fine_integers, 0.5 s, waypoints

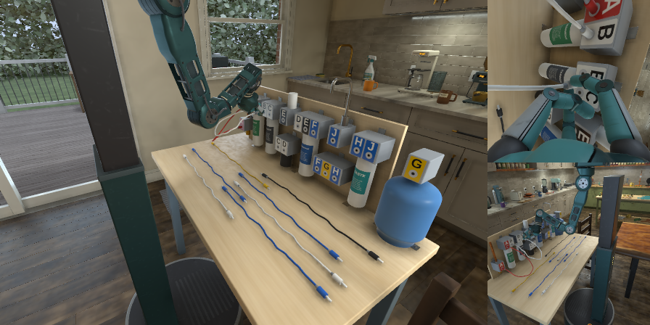R 507 190 259, 66 35 -66, 75 -35 56, 21, tips 0 29 107, 10 6 151, -14 8 152. Base. Camera -134 -735 579, 47 75 -46, 85 -53 0
50732,19020,25878,21467,16976,12193,2127,0,2928,10671,991,572,15073,-1393,804,15206,0,0,0

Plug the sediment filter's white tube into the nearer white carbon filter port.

52117,20720,25104,21869,16581,11967,1934,0,2920,10678,-1191,-660,13444,957,-567,13644,16,0,-5
